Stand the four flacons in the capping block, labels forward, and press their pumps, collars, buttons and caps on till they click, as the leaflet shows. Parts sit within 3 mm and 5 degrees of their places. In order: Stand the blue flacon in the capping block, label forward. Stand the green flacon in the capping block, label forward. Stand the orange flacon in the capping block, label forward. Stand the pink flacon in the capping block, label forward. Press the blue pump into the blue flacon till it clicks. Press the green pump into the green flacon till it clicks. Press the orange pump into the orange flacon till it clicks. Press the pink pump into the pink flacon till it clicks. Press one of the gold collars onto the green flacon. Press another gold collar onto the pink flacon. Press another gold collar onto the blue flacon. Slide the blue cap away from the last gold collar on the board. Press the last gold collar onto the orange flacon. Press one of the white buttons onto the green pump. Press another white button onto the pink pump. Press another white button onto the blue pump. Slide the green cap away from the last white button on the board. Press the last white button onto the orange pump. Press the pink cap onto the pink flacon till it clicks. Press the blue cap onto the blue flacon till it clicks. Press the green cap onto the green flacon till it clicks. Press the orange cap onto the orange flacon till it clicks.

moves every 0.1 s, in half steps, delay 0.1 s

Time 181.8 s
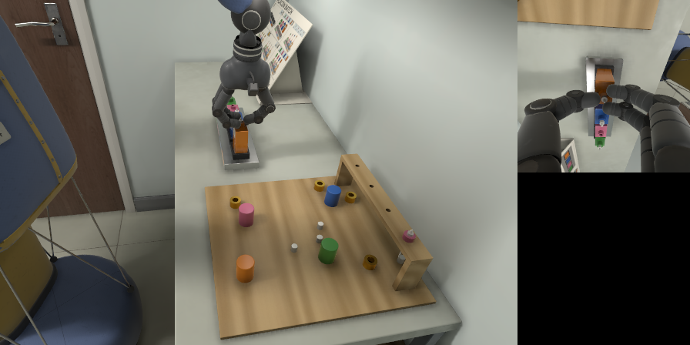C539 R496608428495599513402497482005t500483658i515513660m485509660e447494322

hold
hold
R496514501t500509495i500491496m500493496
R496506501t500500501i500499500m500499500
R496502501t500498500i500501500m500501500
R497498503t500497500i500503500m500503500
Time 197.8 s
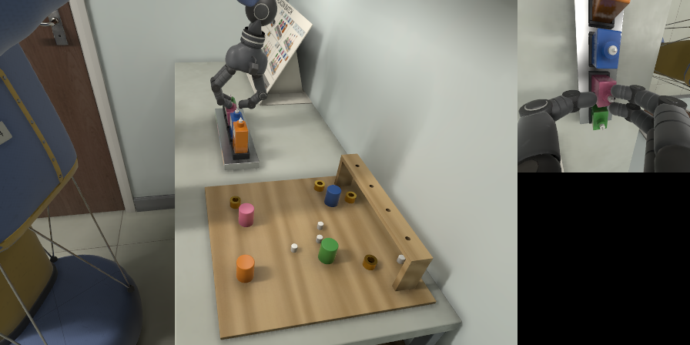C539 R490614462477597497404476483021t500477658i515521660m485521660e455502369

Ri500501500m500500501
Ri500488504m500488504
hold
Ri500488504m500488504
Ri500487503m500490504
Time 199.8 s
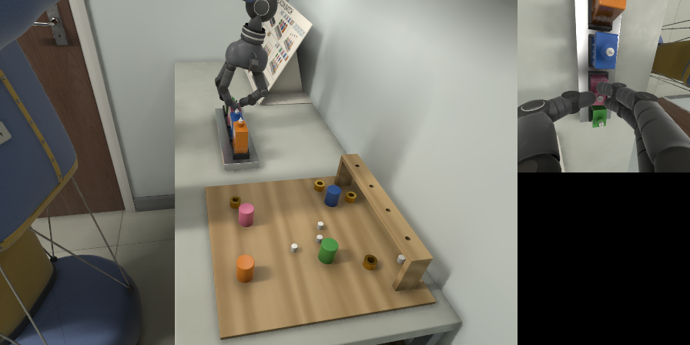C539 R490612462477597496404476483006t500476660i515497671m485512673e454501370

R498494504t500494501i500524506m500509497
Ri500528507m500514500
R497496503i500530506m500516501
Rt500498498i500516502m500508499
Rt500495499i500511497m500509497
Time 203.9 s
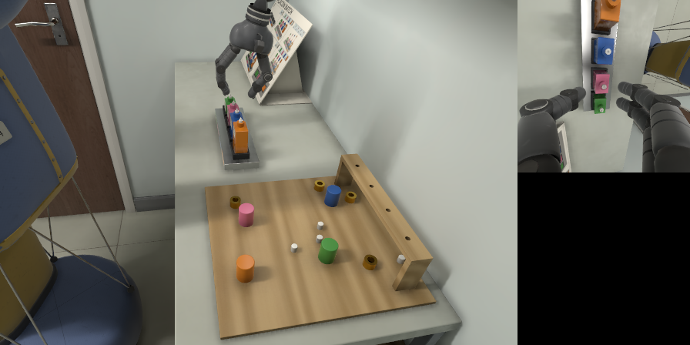C539 R493600463476597497404476483049t500461677i515532678m485532678e449494373

R500490500t500516496i500486497m500486497
R500492503t500503499i500498500m500498500
R500492503t500516496i500491498m500491498
R498492501t500496502i500507502m500507502
Rt500496502
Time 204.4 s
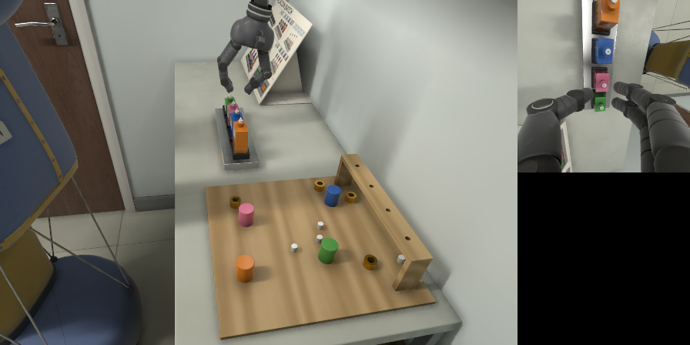C539 R493599463476597497404476483028t500474674i515524676m485524677e448494373

hold
R497502500m500504500
hold
R498502501
hold
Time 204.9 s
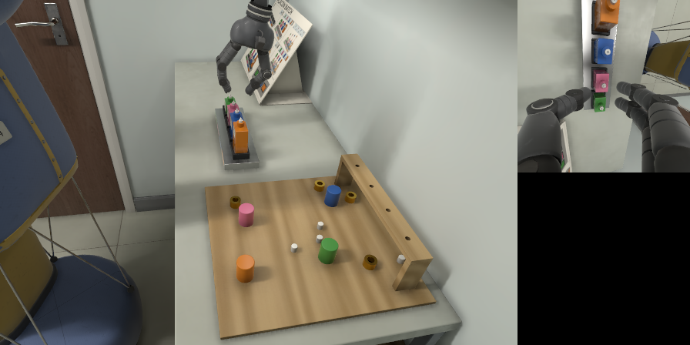C539 R493599463476597497404476483041t500467677i515531678m485531678e448494373

hold
hold
R502478493t500505500i500495500m500495500
R507462481500500497500
R509464452500500494500t500505500i500495500e481472463
R506480425500500494500t500504499i500497499m500497499
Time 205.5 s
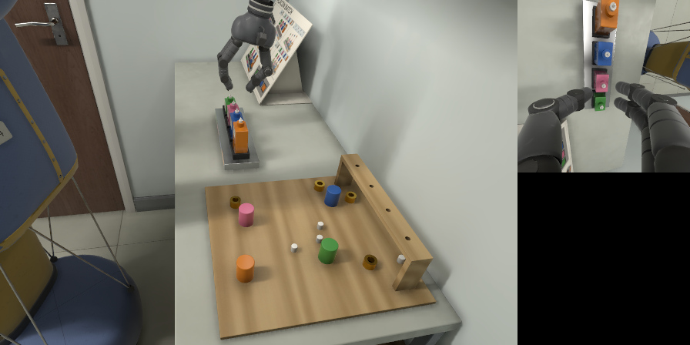C539 R494595461477597497404477483035t500470677i515528678m485529678e446491372

R505496405502500493500t500513496i500490497m500491497
R501512401501500492500t500501500i500499500m500499500
R499520399501500492500
R496520402501500492500t500494502
R498520401501500492500i500503501e491498404
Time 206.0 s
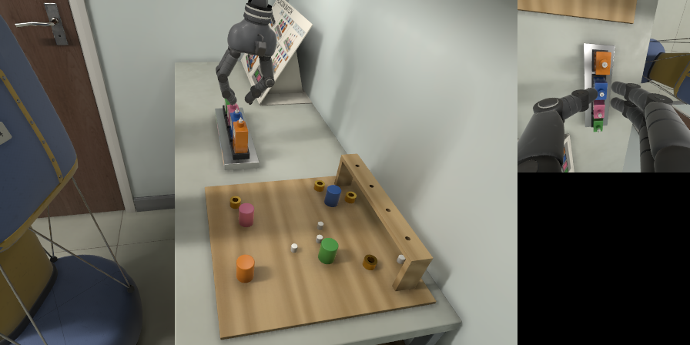C539 R496596436484599498403484483025t500476676i515523677m485524677e445488347

R499520402501500492500e485498410
R498520403501500492500i500501500
R498522403501500492500
R499522402499500493500
R498524403499500493500e478510418
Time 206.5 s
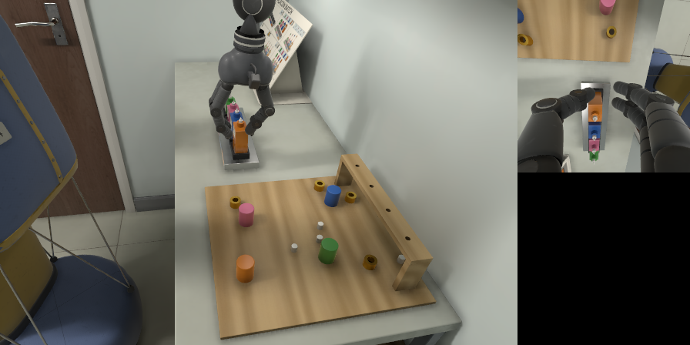C539 R495602409492600500402493483029t500474676i515525678m485526678e440488319

R499534411501500492500e480514419
R500546418501500492500
R498554438
R498558459499500496500
R500550482
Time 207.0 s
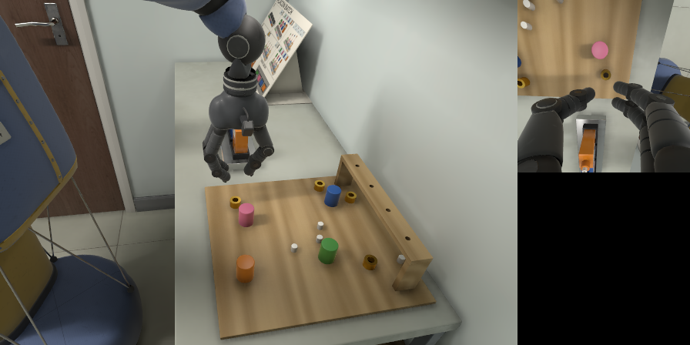C539 R495613385499600501402499483029t500474676i515526678m485526678e436493299

R498536494
R497522500
R497510500e504504502
hold
R498498501
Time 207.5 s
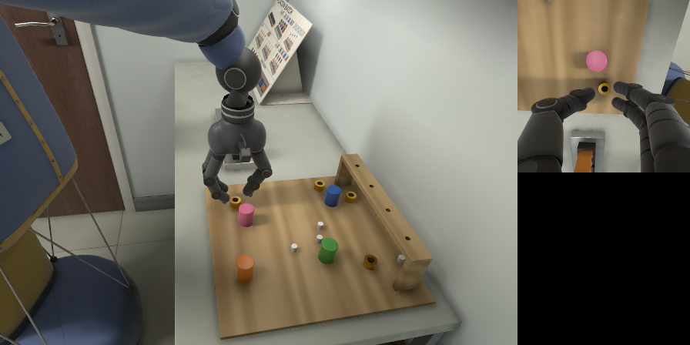C539 R496623382500600500402500482029t500474676i515526678m485526678e439498296

hold
hold
hold
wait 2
R500512503t500505500i500495500m500496500
R501524502
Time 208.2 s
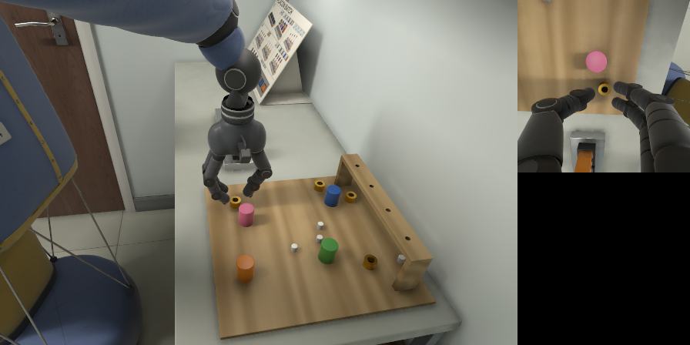C539 R496623382500600500402500482029t500474676i515525678m485526678e439497296

R501524502500498500500i500495500m500496500
R500516503t500505500i500495500m500496500
R497508503t500504500i500495500m500496500
Rt500504500i500495500m500496500
Rt500499500i500499500m500496500
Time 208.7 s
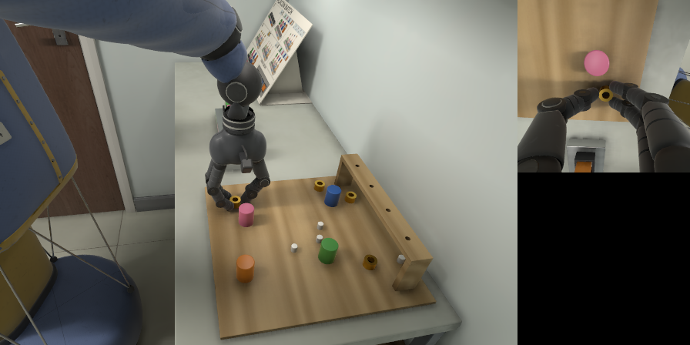C539 R496629382500600500402500482015t500481677i515518678m485519678e441500296

Rt500502499i500499499m500499500
Rt500505498i500497498m500498499
Rt500508497i500495498m500497498
Rt500506498i500496499m500498499
Rm500497499
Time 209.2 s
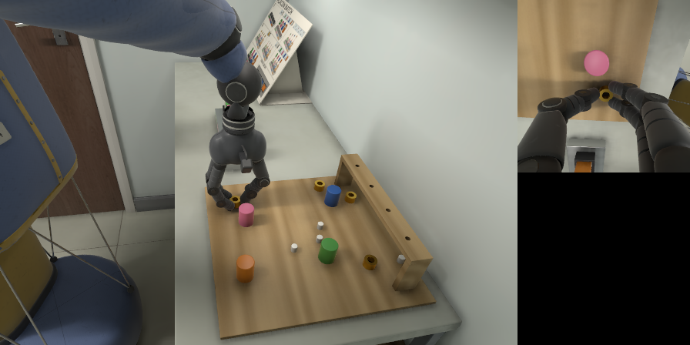C539 R496629382500600500402500482013t500482676i515517678m485519678e441501296

R497492503t500504499
R498470504
R497446508
R489422523e473462515
R479412540e473454529
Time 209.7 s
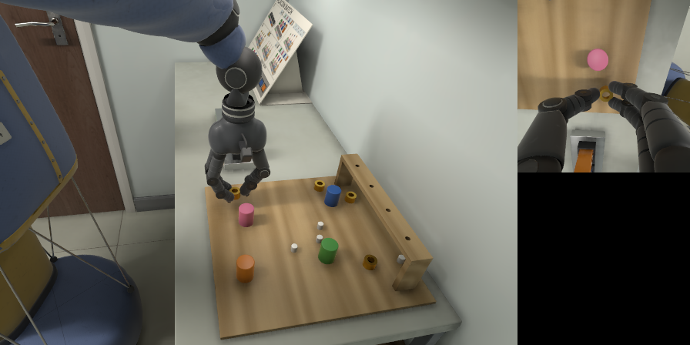C539 R496621383500600500402500482014t500482676i515517678m485519678e439498296

R467424566e484460543
R460446585t500505498i500495498m500496498
R454470596t500506498m500495498
R451484599i500494498
R454492602t500507498e519492571
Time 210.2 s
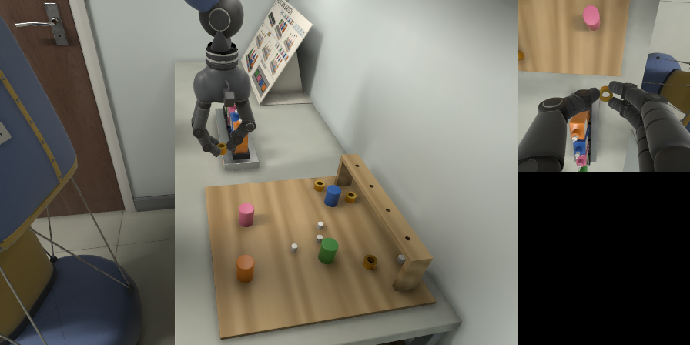C539 R486606404500600500402500482013t500482676i515517678m485519677e436488308

R458492604e518492575
R467490608e520498581
R479492609e523502584
R490492610e524504591
R501492611e521506596
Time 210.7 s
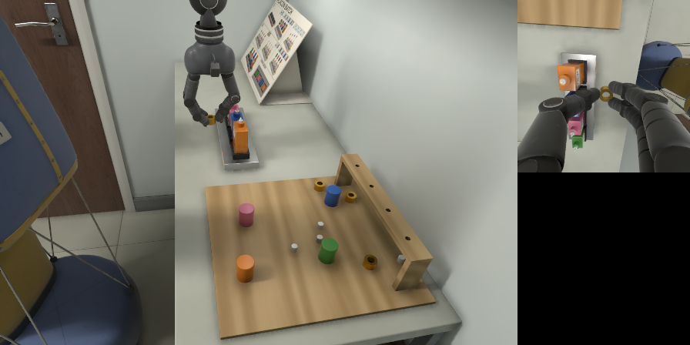C539 R478604432500600499402500482013t500482676i515517678m485519677e441485330

R513492611500502500500
R518492609
R523494608
R524496606e508516600
R522500598e502516594
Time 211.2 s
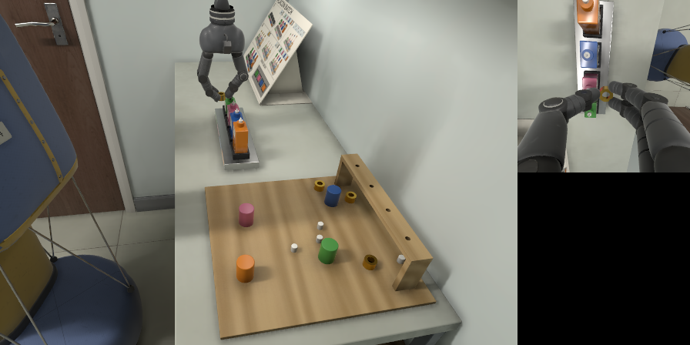C539 R483602462499600499402499483013t500482676i515517678m485519677e445488358

R517504586e502520581
R512512562e506522559
R507516539e508518536
R503512519
R501506507
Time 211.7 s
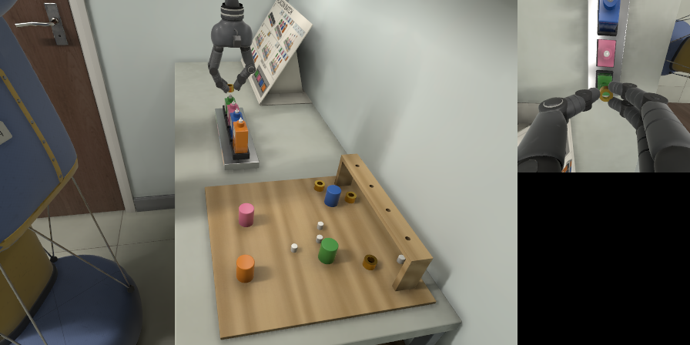C539 R487605479499600499402499482013t500482676i515517678m485519677e445492378

R500502500
hold
hold
R497498500
hold
hold
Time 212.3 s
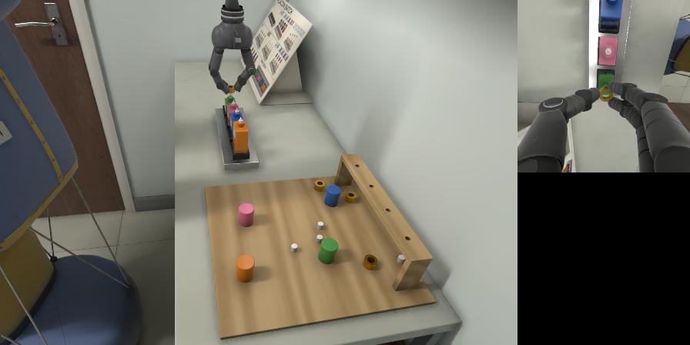C539 R487606480500600499402500482013t500482676i515517678m485519677e446493379

hold
R497508497
R498520494
R499524496
R499524498
R497522500
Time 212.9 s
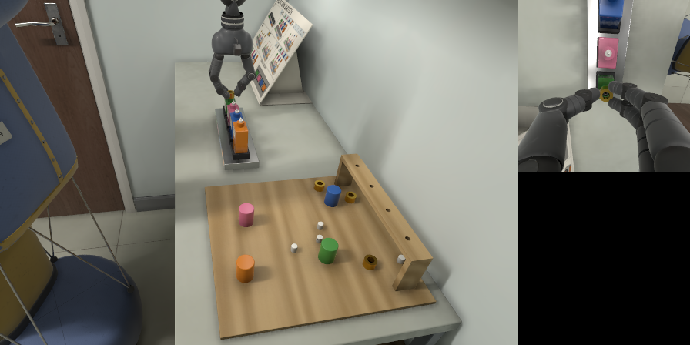C539 R488611479500600500402500483013t500482676i515517678m485519677e448494378

R497516500t500505498i500496499m500496499
R498508501t500504498i500497499m500497499
hold
Rt500505498
Rt500506498i500496499m500496499
Rt500510496i500492498m500492498
Rt500522489i500483493m500483493
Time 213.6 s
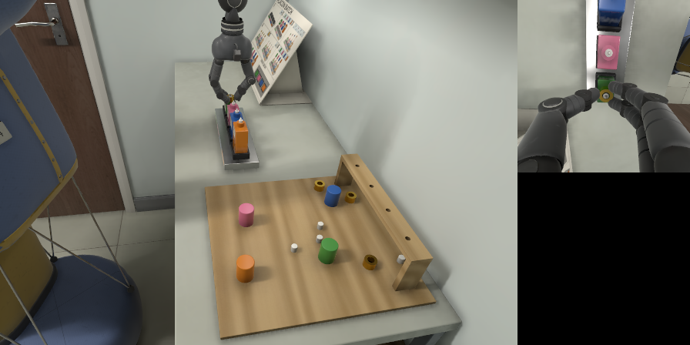C539 R487614479500600499402500483013t500482676i515517678m485519677e449496378

Rt500535480i500472487m500472488
Rt500537477i500470485m500470485
R497504500t500536478
R497508500
R497512500
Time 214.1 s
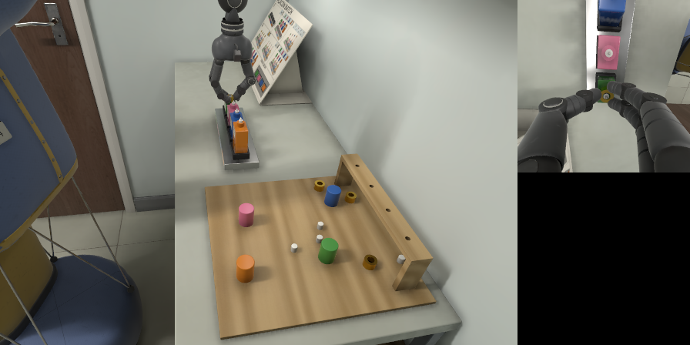C539 R487614479500600500402500483009t500485675i515515677m485518677e449496378

R497516500i500472486
R497520500
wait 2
R497512500t500528485i500478490m500478491
R497506500t500510496i500492498m500492498
R497502500t500499500i500501500m500501500
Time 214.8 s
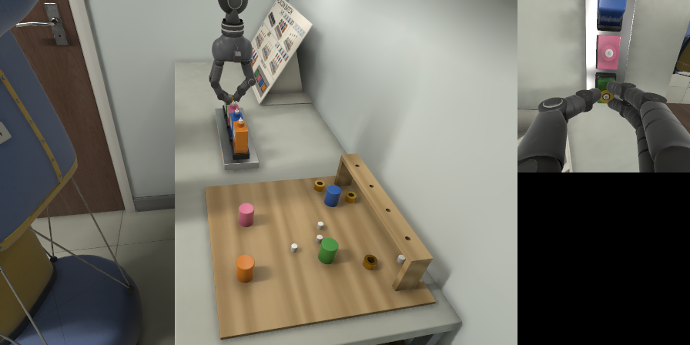C539 R488614479499600500402499483009t500484675i515514676m485518676e450497378

R497498500t500498500i500502500m500502500
Rt500497500i500503500m500503500
R498498501
hold
Rm500501500
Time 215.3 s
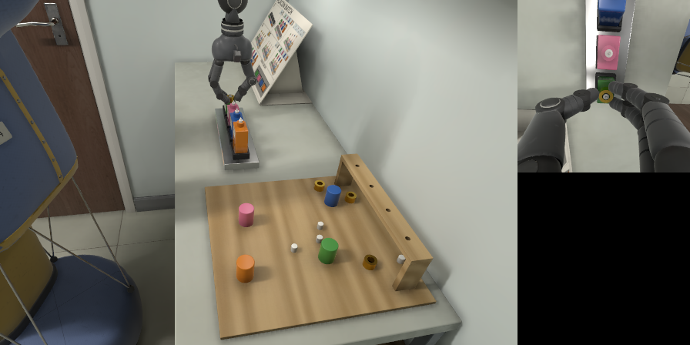C539 R488614479500600499402500483017t500480675i515518677m485521677e450497378

R499494498t500497500i500505500m500503500
R500474497502498499500t500495501i500507501m500504501
R505452490t500495501m500504501
R519442470500492500500t500496501m500502501
R536446450500486500500e478468472
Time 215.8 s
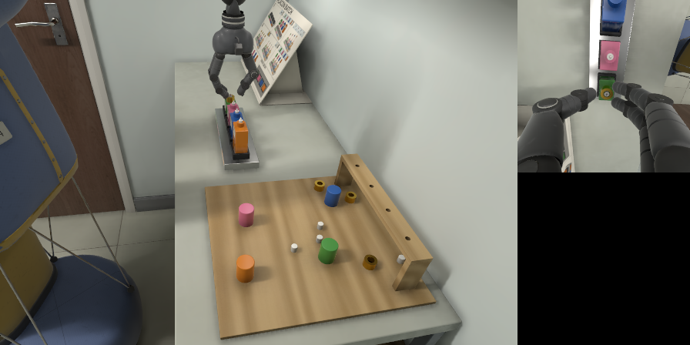C539 R489607477500600500402500481026t500475676i515524678m485525678e448494376

R551468431500482500500
R559490419500480500500t500499500i500501500
R562506416500478500500
R562512416500478500500
R561514417499480498500
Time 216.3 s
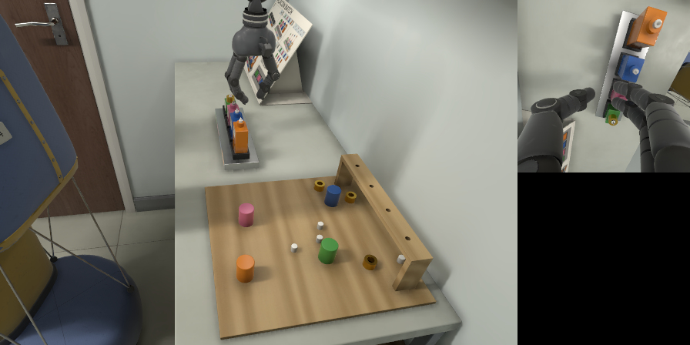C539 R504603457500600501407500463029t500474676i515525678m485526678e445489364

R561514417499478498500
R561512417499478498500e504500468
R561512417499478498500e503500470
R562512416499478498500e506504471
R562514419500480500500e509510474
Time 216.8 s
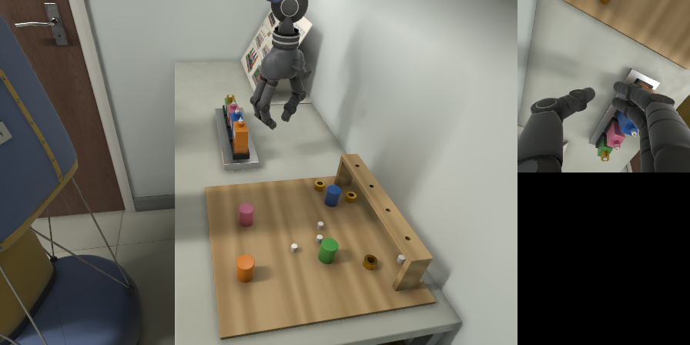C539 R521607433500600500417500445029t500473676i515525678m485526678e446489353

R563514418499480498500
R561512417499478498500e518522469
R559514419499478498500e528536459
R559524422499480498500e537548454
R550534435499484498500e538552461
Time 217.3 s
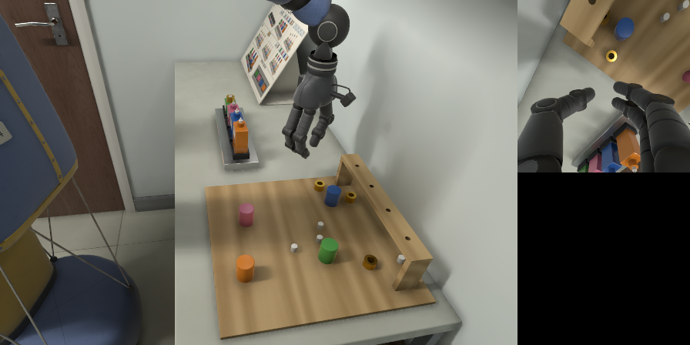C539 R540613408500600501431500428029t500473676i515525678m485526678e452496341

R539540450499486498500e538554467
R522540470499490498500e531544478
R509532486e520530490
R502520499e513518499
R498510501
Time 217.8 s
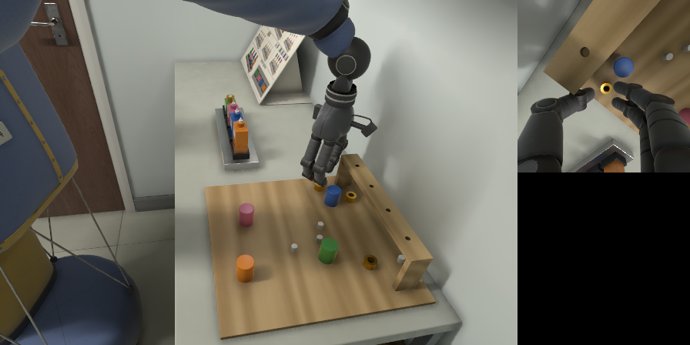C539 R546622400500600500436500423029t500473676i515525678m485526678e457504335

R498502501
hold
hold
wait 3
R497512503t500503500i500496500m500496500
R496524501t500504500
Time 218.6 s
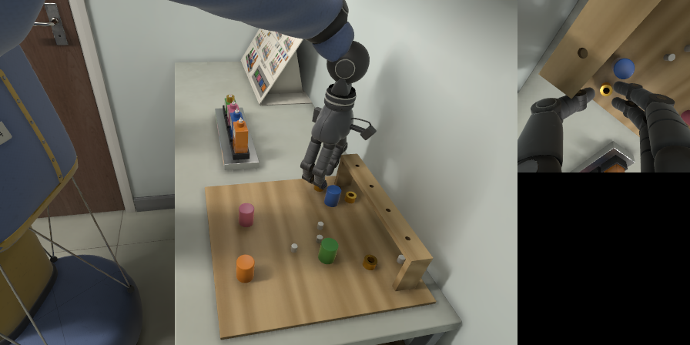C539 R546623400500600500436500423029t500474676i515525678m485525678e458505335

R496524501i500496500m500496500
R498516501t500504500i500495500m500496500
R497508503t500504500m500496500
Ri500495500m500496500
Rt500504500i500495500m500496500
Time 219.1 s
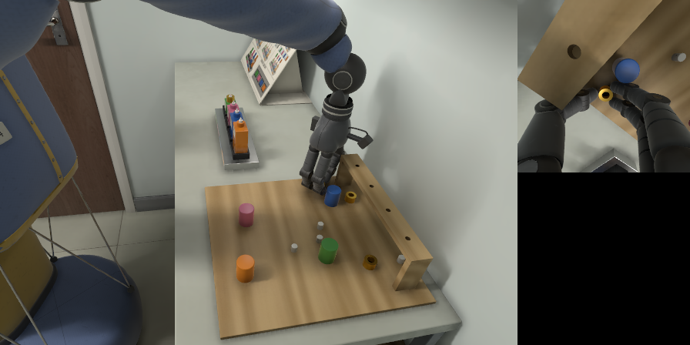C539 R546629400500600500436500423018t500479676i515519678m485520678e460507334

Rt500499500i500495500m500499500
Rt500501500i500499500
Rt500504499i500498499m500497499
Rt500507497i500498498m500496498
Rt500504499i500499499m500497499
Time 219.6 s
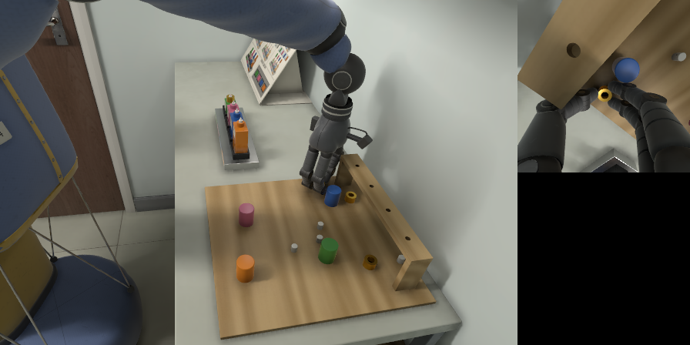C539 R545629400500600500436500423015t500480677i515517678m485518678e460507334

R495494504t500504499i500497499m500497499
R488476513500504500500t500504499i500497499
R476458527500508500500t500505498i500496499m500496499
R456450550498514501500m500495499
R437450568498520501500t500505498i500496499
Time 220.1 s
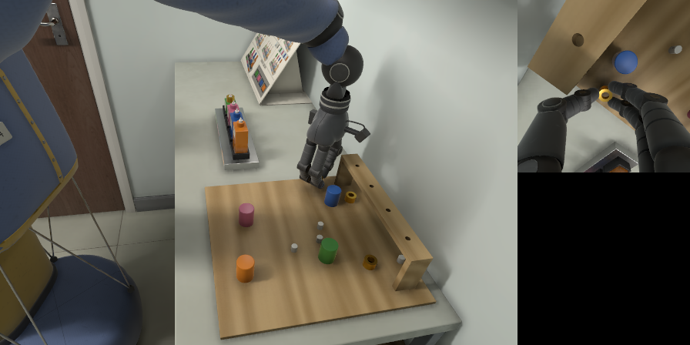C539 R543624402500600500434501425014t500481676i515517678m485518678e458505334

R431452579500524500500t500505498i500495498
R428458579500526500500t500506498m500494498
R428460579500526503500t500507498e491484529
R430460578500526503500e491484532
R427460580500524500500e491488532
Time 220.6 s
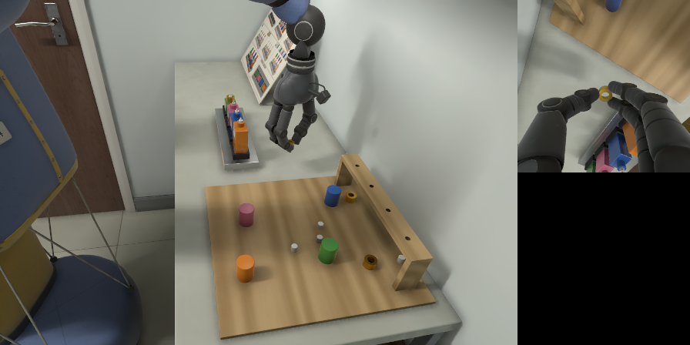C539 R525612422500600500419500441013t500481676i515516678m485517678e454499340

R427460580500524500500e492490534
R428460579500526503500e493490538
R428458582500526503500
R430462580500524500500
R428466579500524500500
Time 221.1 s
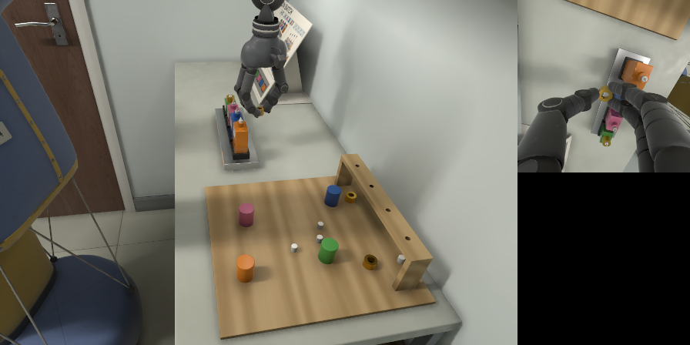C539 R506602443500600499407500462013t500482676i515516678m485518678e451494349

R434482571501522502500e483482547
R443500563501520502500e483484547
R460516543500514503500e499502530
R479528524501508502500
R494522508
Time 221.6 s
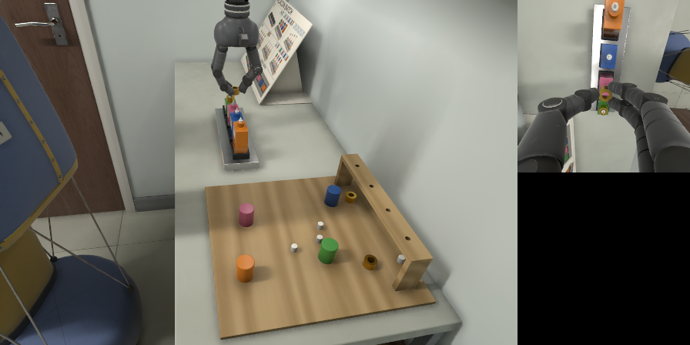C539 R491599461500600499402500481013t500482676i515516678m485518678e448491361

R496510501
R497502500
hold
hold
hold
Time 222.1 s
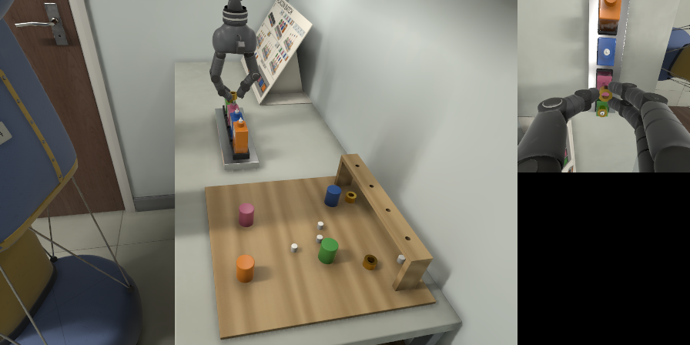C539 R490603462500600500402500482013t500482676i515516678m485518678e449493361

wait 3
R498510501
R500522503499500498500
R500528503
R500526503
R498520501
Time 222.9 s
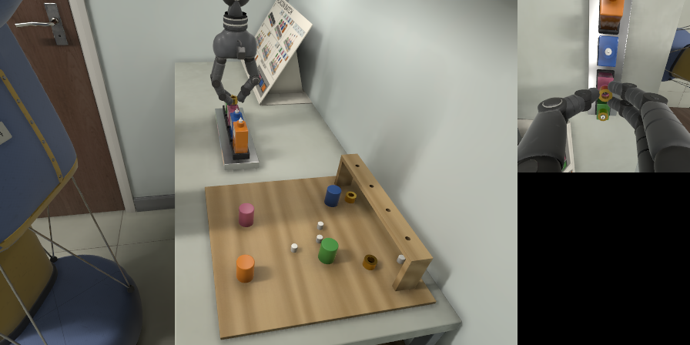C539 R490607462500600500402500482013t500482676i515516678m485518678e451495361

R497516500
R497508500
hold
hold
Rt500510496i500493498m500491497
Rt500523489i500483494m500481492
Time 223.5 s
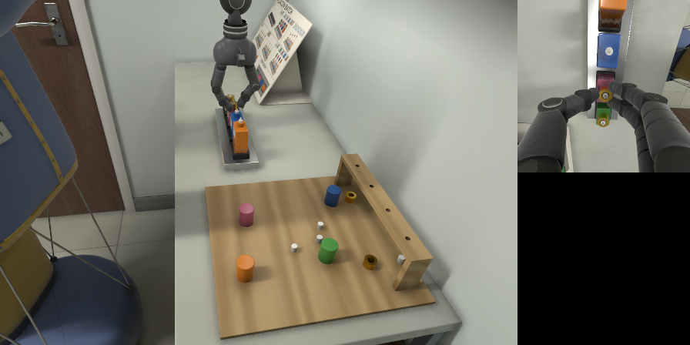C539 R490611462500600500402500482013t500482676i515516678m485517678e453497361

R498502501t500535479i500473487m500471485
Rt500538477i500470486m500468484
R498506501i500470485
R497512500
R497516500
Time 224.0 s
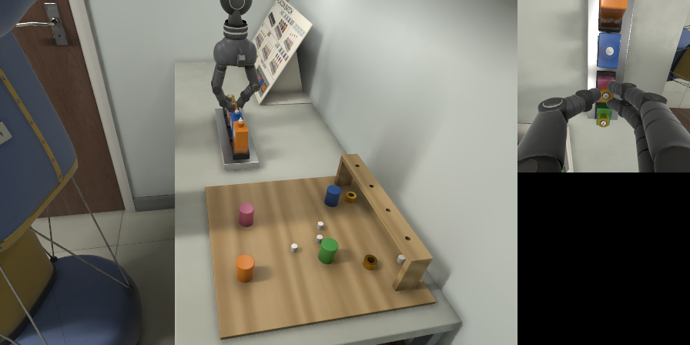C539 R491611462500600500402500482009t500484675i515516677m485516677e453497361

R497520500
hold
R498520501
hold
hold
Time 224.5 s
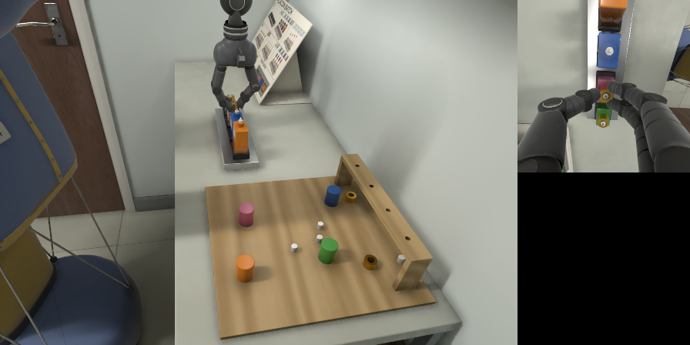C539 R491611462500600500402500482009t500484675i515515677m485515677e453498361

R497524500
R497528500
R498532501
R498534501
Rm500471486
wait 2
R498522501t500520491i500485495m500485495
R498512501t500499500i500499500m500499500
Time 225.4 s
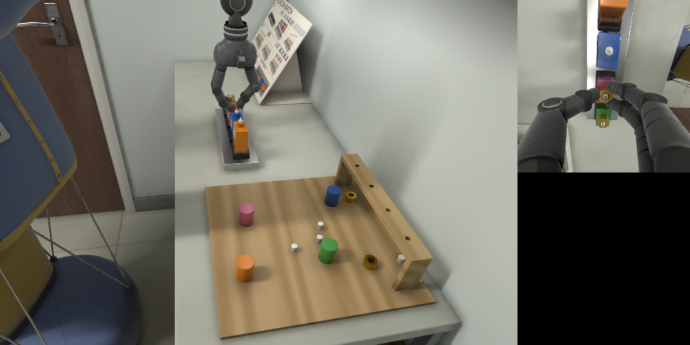C539 R490611462499600500402499482009t500483675i515515676m485515676e454498361

R497504500t500498500i500501500m500501500
R497498500t500498500i500502500m500502500
R497496500t500498499i500503500m500503500
R496494501t500499500
R497486503
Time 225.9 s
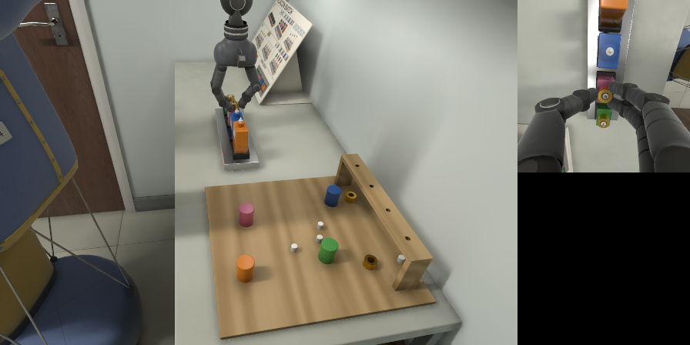C539 R491611462500600500402500482015t500479675i515517676m485518676e453498361

R497478503i500501500
R498476504
R500478503
hold
R500494503
